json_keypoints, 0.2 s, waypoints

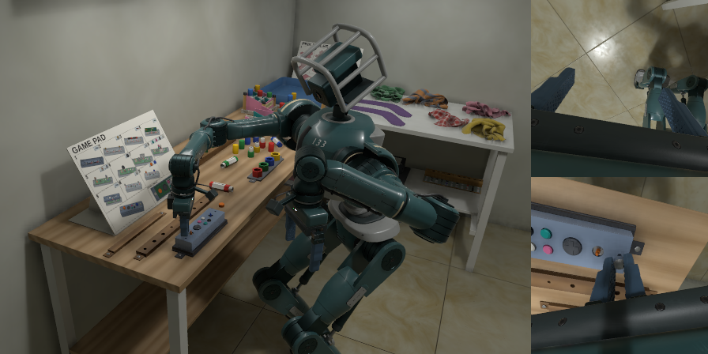R 522 29 74, 0 -1 -100, 36 93 -1, 13. L 352 432 237, 0 0 -100, 0 -100 0, 110. Base. Camera 775 1193 838, -35 -82 -44, -93 37 5
{"right": {"points": [521.5, 30.0, 194.0, 515.8, 14.0, 74.2, 527.5, 44.3, 73.9]}, "left": {"points": [352.1, 432.1, 356.7, 352.1, 367.2, 236.7, 352.1, 497.2, 236.8]}, "base": [0.0, 0.0, 0.000]}

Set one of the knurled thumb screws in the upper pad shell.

{"right": {"points": [521.2, 30.1, 193.1, 518.5, 20.1, 73.1, 525.7, 38.9, 73.1]}, "left": {"points": [351.9, 432.1, 356.6, 352.0, 367.1, 236.6, 351.9, 497.1, 236.6]}}
